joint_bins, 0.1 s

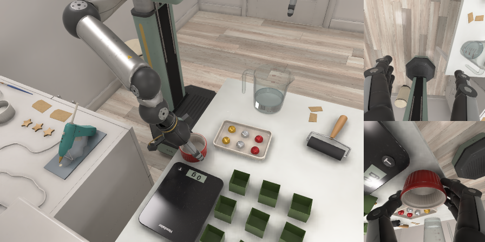R joints 62 89 -78 77 -66 24 -69, 420 -606 36, 19 32 -93, -86 51 0, 80, tips 0 -51 145, 23 41 146, 0 47 147, -23 43 147. L joints 129 -3 -123 78 -64 45 -100, 559 -34 267, 0 0 -100, 0 -100 0, 126, tips 0 76 145, 23 -74 147, 0 -74 147, -23 -74 147. Torso joints 663. Camera 728 -1037 720, -42 55 -73, 86 50 -12

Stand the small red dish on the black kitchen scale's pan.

128 129 129 129 127 128 128 132 128 127 128 128 128 128 128 128 128 128 128 128 128 128 128 128 128 128 128 255 128 128 128 128 128 128 128 128 128 128 128 128 128
